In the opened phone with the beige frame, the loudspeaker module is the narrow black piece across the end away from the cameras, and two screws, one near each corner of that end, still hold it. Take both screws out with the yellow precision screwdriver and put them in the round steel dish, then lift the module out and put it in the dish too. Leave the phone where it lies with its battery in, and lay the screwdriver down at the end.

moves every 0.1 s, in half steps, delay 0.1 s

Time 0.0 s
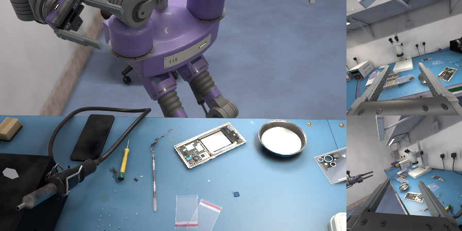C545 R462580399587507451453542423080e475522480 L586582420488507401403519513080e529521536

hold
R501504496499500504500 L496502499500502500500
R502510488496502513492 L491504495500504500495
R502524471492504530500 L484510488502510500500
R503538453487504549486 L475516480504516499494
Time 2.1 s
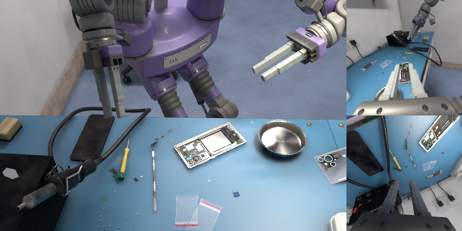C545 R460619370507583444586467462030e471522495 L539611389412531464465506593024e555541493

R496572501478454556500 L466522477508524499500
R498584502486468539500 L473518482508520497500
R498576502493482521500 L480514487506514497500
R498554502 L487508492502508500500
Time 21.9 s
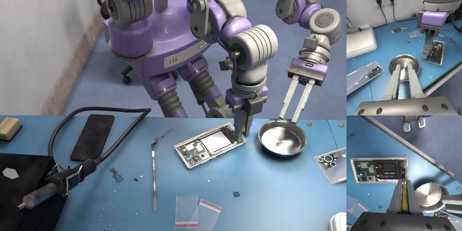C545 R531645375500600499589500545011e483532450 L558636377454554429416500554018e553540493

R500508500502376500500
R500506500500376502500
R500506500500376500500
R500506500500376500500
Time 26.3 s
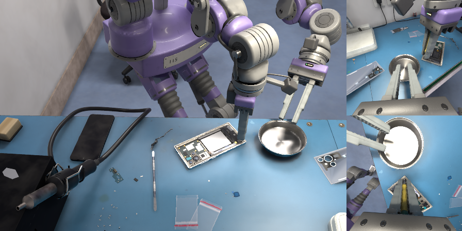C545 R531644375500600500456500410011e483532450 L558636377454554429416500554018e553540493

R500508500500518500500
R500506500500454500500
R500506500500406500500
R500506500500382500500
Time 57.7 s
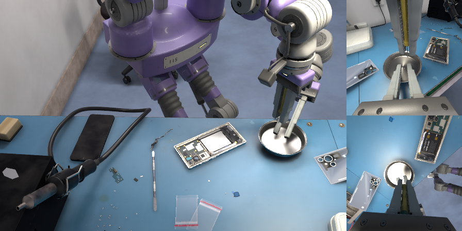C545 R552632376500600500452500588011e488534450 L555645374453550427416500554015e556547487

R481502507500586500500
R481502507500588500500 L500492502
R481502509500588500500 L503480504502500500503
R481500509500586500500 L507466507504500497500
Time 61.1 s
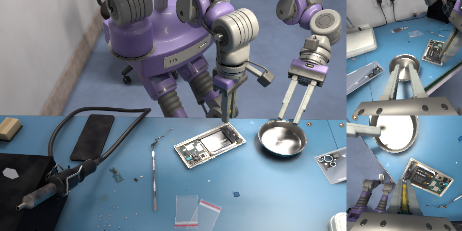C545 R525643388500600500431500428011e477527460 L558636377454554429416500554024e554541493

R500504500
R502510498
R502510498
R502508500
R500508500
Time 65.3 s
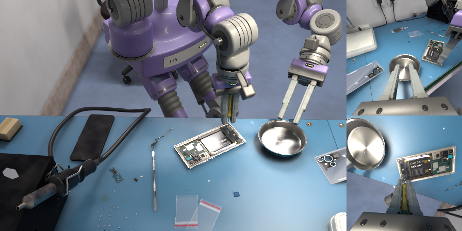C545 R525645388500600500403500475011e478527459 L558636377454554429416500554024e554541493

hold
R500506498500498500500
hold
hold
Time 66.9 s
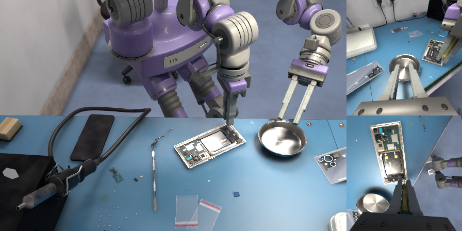C545 R525644388500600500487500599011e478527460 L558636377454554429416500554024e554541493

R500500500500622500500
R500500500500622500500
R500500500500622500500
R500500500500622500500
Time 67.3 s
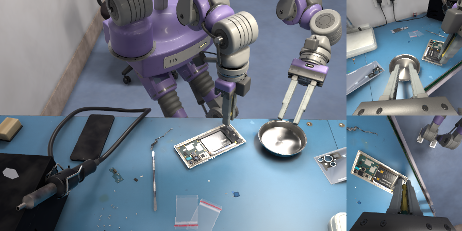C545 R525644388500600500569500572011e478527460 L558636377454554429416500554024e554541493

R500500500500622500500
R500500498500622500500
R500500498500622500500
R500500500500624500500
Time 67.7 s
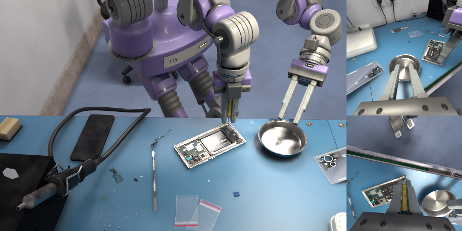C545 R525644388500600500600500491011e478527460 L558636377454554429416500554024e554541493

R500500500500624500500
R500500500500622500500
R500500500500622500500
R500500500500622500500
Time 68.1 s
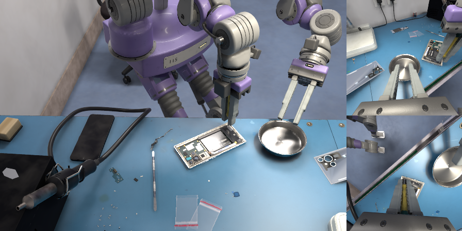C545 R525644388500600500554500416011e478527459 L558636377454554429416500554024e554541493

R500500500500622500500
R500500500498622500500
R500502500498622500500
R500504502500614500500
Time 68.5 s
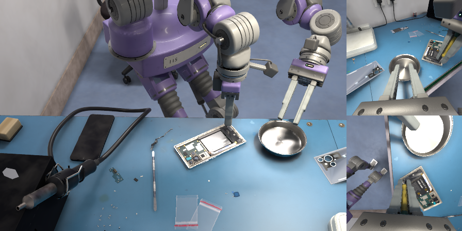C545 R525644388500600500458500409011e478527459 L558636377454554429416500554024e554541493

R500506500500574500500
R500508500500520500500
R500506500500454500500
R500506500500404500500
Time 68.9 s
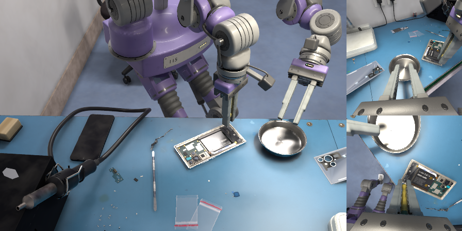C545 R525645388500600500435500424011e478527459 L558636377454554429416500554024e554541493

R500506500500380500500
R500506500500376500500
R500506500500376500500
R500506500502376500500
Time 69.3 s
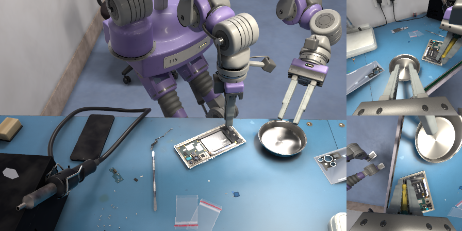C545 R525645388500600500525500403011e478527459 L558636377454554429416500554024e554541493

R500506500502374500500
R500506500500374500500
R500506500500376500500
R500506500500376500500
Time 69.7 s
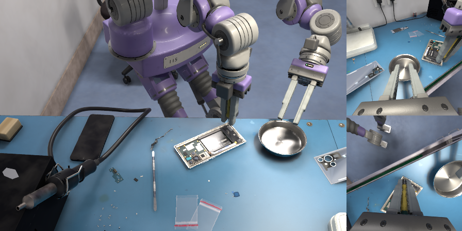C545 R525645388500600500591500459011e478527459 L558636377454554429416500554024e554541493

R500506500500374500500
R500506500500374500500
R500506500500376502500
R500506500500376502500
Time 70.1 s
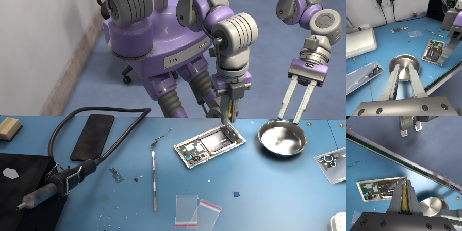C545 R525645388500600500593500536011e478527459 L558636377454554429416500554024e554541493

R500506500502374500500
R500506500502374500500
R500506500500376500500
R500506500500376500500
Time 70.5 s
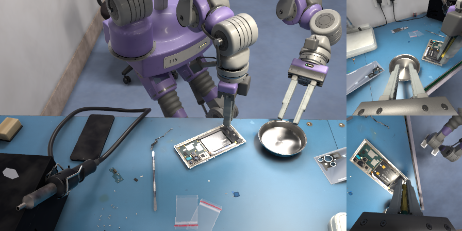C545 R525645388500600500530500596011e478527459 L558636377454554429416500554024e554541493

R500506500500374500500
R500506500500374500500
R500506500500376500500
R500506500500376500500
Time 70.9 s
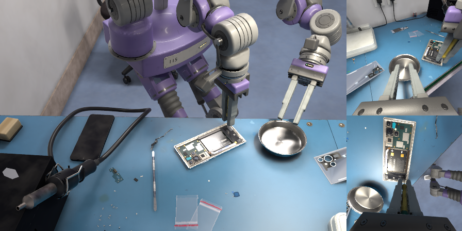C545 R525645388500600500444500583011e478527459 L558636377454554429416500554024e554541493

R500506500500374500500
R500506500500374500500
R500506500500376500500
R500506500500384500500
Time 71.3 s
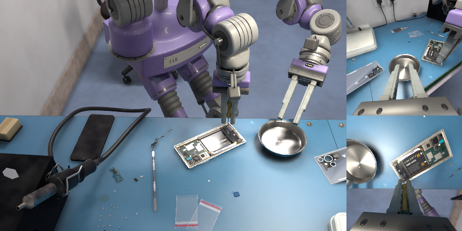C545 R525645388500600500400500507011e478527459 L558636377454554429416500554024e554541493

R500506500500424500500
hold
hold
hold
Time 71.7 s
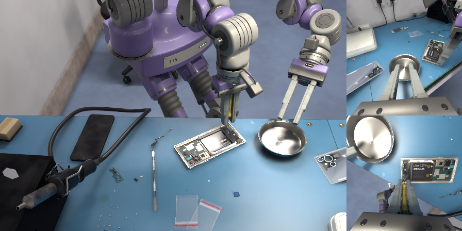C545 R525645388500600500407500464011e478527459 L558636377454554429416500554024e554541493

R500500500
R500496500500506500500
R500494500500548500500
R500496500500594500500
R500500500500616500500
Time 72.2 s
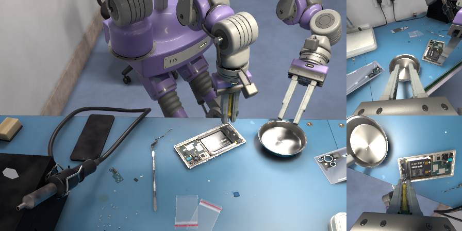C545 R525644388500600500401500488011e478527460 L558636377454554429416500554024e554541493

R500500500500620500500
R500500500500622500500
R500500500500622500500
R500500500500622500500
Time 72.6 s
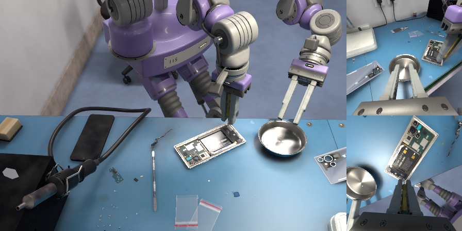C545 R525644388500600500428500569011e478527460 L558636377454554429416500554024e554541493

R500500500500622500500
R500500500500622500500
R500500500500622500500
R500500500500624500500
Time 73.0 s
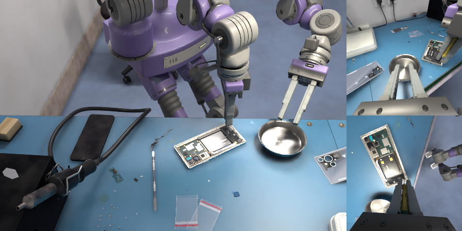C545 R525644388500600500509500600011e478527460 L558636377454554429416500554024e554541493

R500500500500624500500
R500500500500622500500
R500500500500622500500
R500500500500622500500
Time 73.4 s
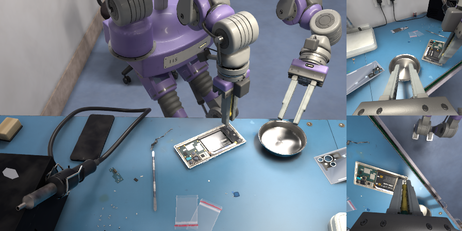C545 R525644388500600500589501545011e478527460 L558636377454554429416500554024e554541493

R500500500500622500500
R500500500500622498500
R500500500500622498500
R500500500500622500500
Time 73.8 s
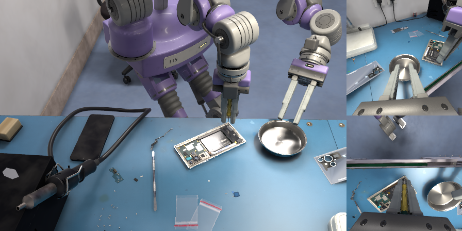C545 R525644388500600500595500469011e478527460 L558636377454554429416500554024e554541493

R500500500500622500500
R500500500500622500500
R500500500500624500500
R500500500500624500500
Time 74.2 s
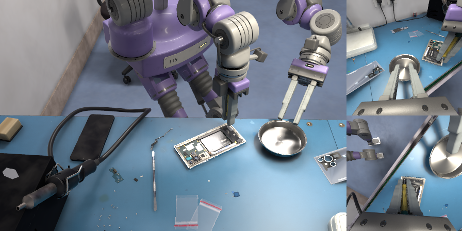C545 R525644388500600500534500406011e478527459 L558636377454554429416500554024e554541493

R500500500500622500500
R500502500500622500500
R500504500498614500500
R500506500498572500500
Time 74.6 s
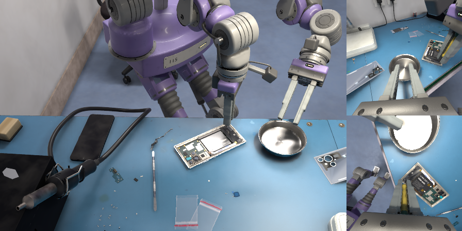C545 R525645388500600500448500415011e478527459 L558636377454554429416500554024e554541493

R500508500500518500500
R500506500500454500500
R500506500500406500500
R500506500500382500500
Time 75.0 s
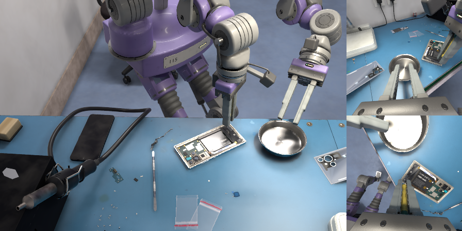C545 R525645388500600500450500413011e478527459 L558636377454554429416500554024e554541493

R500506500502376500500
R500506500502374500500
R500506500500374500500
R500506500500376500500
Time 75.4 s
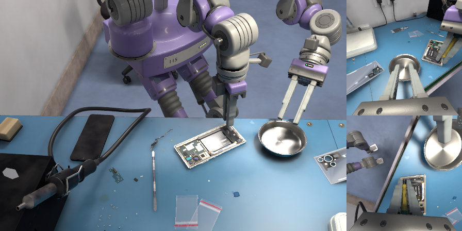C545 R525645388500600500536500407011e478527459 L558636377454554429416500554024e554541493

R500506500500376502500
R500506500500376502500
R500506500500374500500
R500506500502374500500
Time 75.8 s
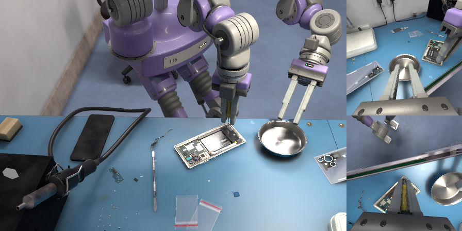C545 R525645388500600500595500470011e478527459 L558636377454554429416500554024e554541493

R500506500502376500500
R500506500500376500500
R500506500500374500500
R500506500500374500500
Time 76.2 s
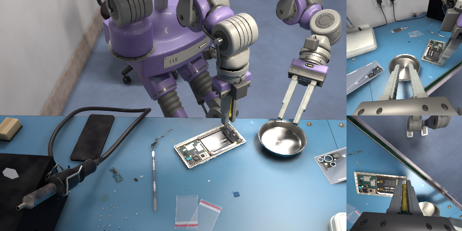C545 R525645388500600500583500556011e478527459 L558636377454554429416500554024e554541493

R500506500500376502500
R500506500500376500500
R500506500500374500500
R500506500500374500500
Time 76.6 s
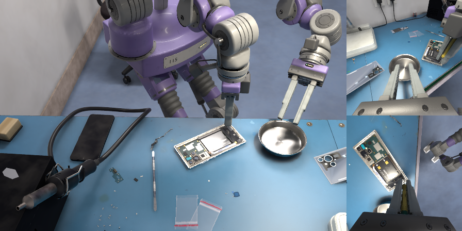C545 R525645388500600500508500600011e478527459 L558636377454554429416500554024e554541493

R500506500500374500500
R500506500500376500500
R500506500500376500500
R500506500500374500500
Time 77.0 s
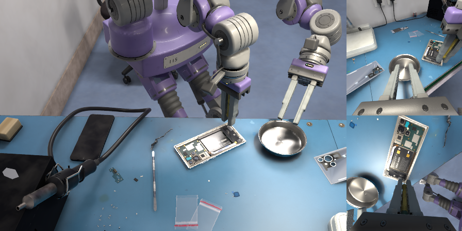C545 R525645388500600500427500568011e478527459 L558636377454554429416500554024e554541493

R500506500500374500500
R500506500500376500500
R500506500500384500500
R500506500500424500500
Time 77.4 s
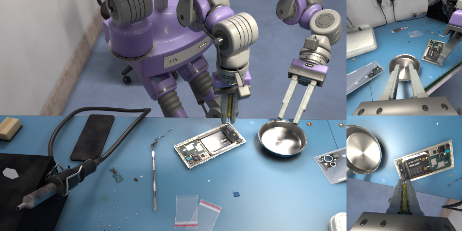C545 R525645388500600500401500486011e478527459 L558636377454554429416500554024e554541493

hold
hold
hold
R500500500
R500496500502506500500
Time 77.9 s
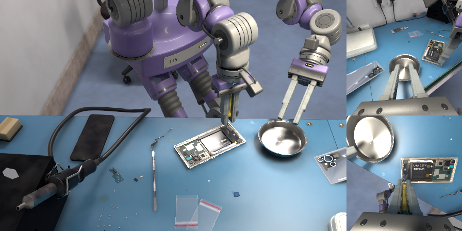C545 R525645388500600499407500464011e478527459 L558636377454554429416500554024e554541493

R500494500502548500500
R500496500500594500500
R500500500500616500500
R500500500500622500500
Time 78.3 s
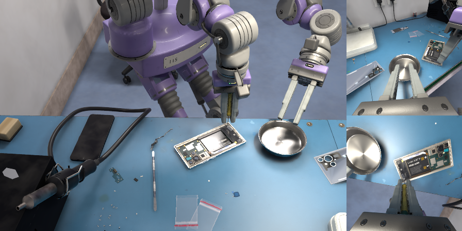C545 R525644388500600500400500509011e478527460 L558636377454554429416500554024e554541493

R500500500500622500500
R500500500500622502500
R500500500500622502500
R502500500500622500500
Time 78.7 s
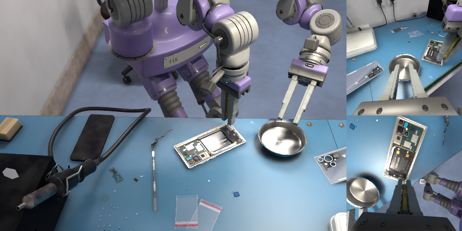C545 R525644388500600500445500584011e478527460 L558636377454554429416500554024e554541493

R500500500500622500500
R500500500500622500500
R500500500500622500500
R500500500500622500500
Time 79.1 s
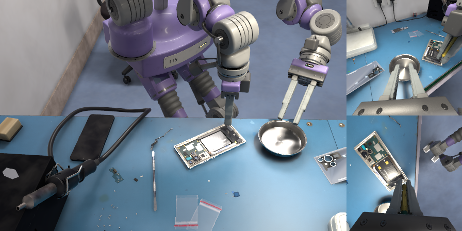C545 R525644388500600500531500595011e478527459 L558636377454554429416500554024e554541493

R500500500500622500500
R500500500500624500500
R500500500500624500500
R500500500500622500500
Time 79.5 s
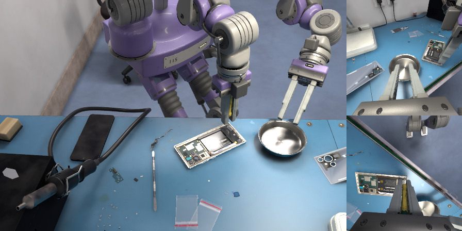C545 R525644388500600500594500534011e478527460 L558636377454554429416500554024e554541493

R500500500500622500500
R500500500500622500500
R500500500500622500500
R500500500500622500500
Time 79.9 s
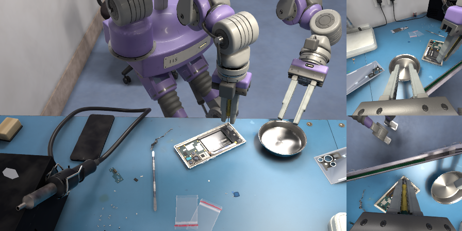C545 R525644388500600500585500448011e478527459 L558636377454554429416500554024e554541493

R500500500500622500500
R500500500500622500500
R500500500500622500500
R500500500498622500500
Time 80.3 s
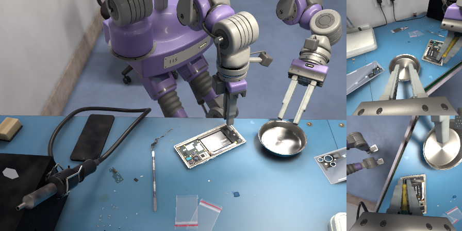C545 R525644388500600500513500401011e478527459 L558636377454554429416500554024e554541493

R500502500498624500500
R500504500500614500500
R500506500500572500500
R500508500500520500500
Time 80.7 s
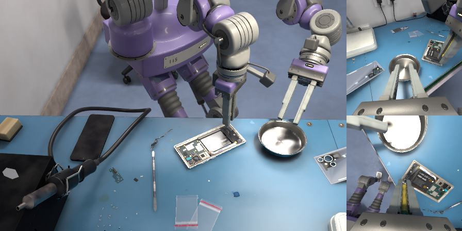C545 R525645388500600500435500424011e478527459 L558636377454554429416500554024e554541493

R500506500500456500500
R500506500500404500500
R500506500500380500500
R500506500502376500500
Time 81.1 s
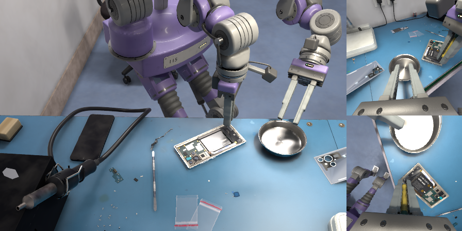C545 R525645388500600500470500405011e478527459 L558636377454554429416500554024e554541493

R500506500502376500500
R500506500500374500500
R500506500500374500500
R500506500500376500500
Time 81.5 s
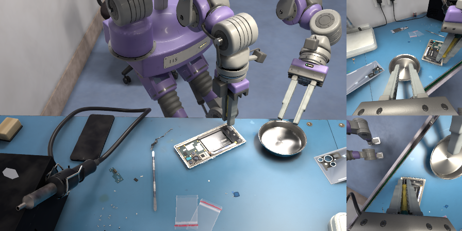C545 R525645388500600500556500417011e478527459 L558636377454554429416500554024e554541493

R500506500500376502500
R500506500500374500500
R500506500500374500500
R500506500500376500500
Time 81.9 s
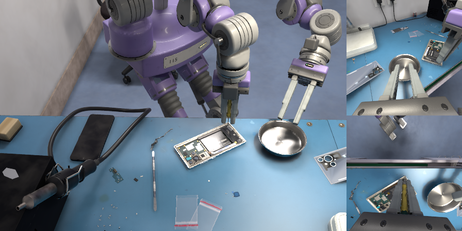C545 R525645388500600500600500492011e478527459 L558636377454554429416500554024e554541493

R500506500500376502500
R500506500500374502500
R500506500500374500500
R500506500502376500500
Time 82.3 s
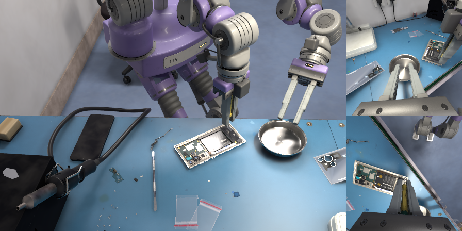C545 R525645388500600500568500573011e478527459 L558636377454554429416500554024e554541493

R500506500500376500500
R500506500500374500500
R500506500500374500500
R500506500500376502500
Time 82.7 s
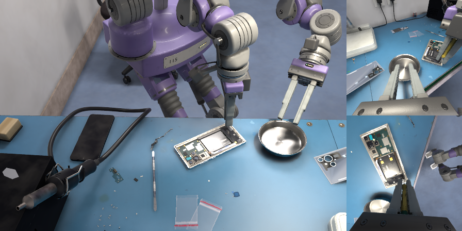C545 R525645388500600500485500599011e478527459 L558636377454554429416500554024e554541493

R500506500500376500500
R500506500500374500500
R500506500500374500500
R500506500500374500500
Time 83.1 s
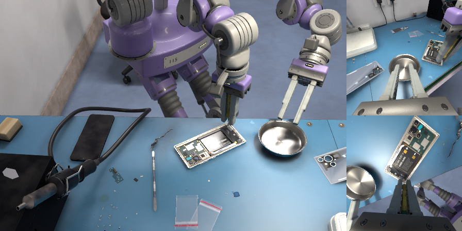C545 R525645388500600500413500550011e478527459 L558636377454554429416500554024e554541493

R500506500500376500500
R500506500500384500500
R500506500500424500500
hold
